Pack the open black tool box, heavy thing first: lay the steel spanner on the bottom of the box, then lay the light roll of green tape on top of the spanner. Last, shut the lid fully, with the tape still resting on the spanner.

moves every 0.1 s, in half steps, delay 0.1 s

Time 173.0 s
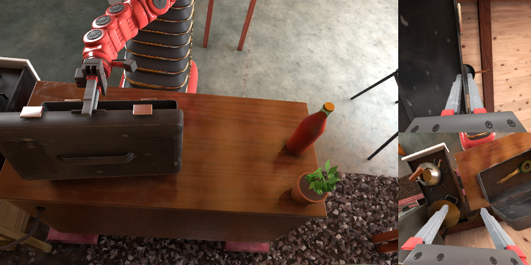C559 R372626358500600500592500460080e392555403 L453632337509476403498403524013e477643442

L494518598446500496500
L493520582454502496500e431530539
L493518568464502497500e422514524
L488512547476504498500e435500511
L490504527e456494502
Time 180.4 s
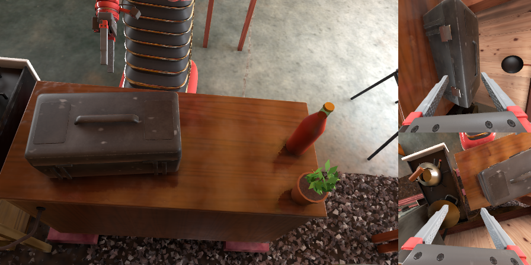C559 R373626358500600500592500460080e392555403 L447665396506546412503411454080e491642463

hold
hold
hold
hold
hold
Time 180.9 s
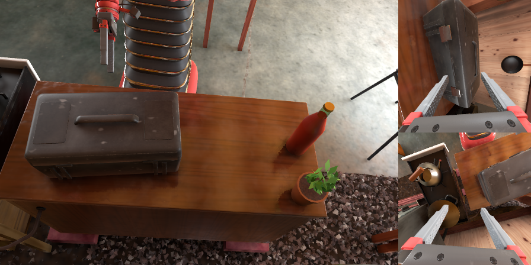C559 R373626358500600500592500460080e392555403 L447665396506546411503411454080e491642463

hold
hold
hold
hold
hold
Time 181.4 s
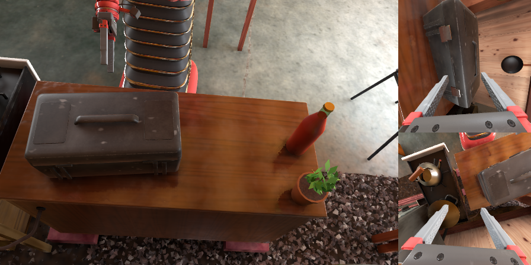C559 R373626358500600500592500460080e392555403 L447665396506546411503411454080e491642463

done
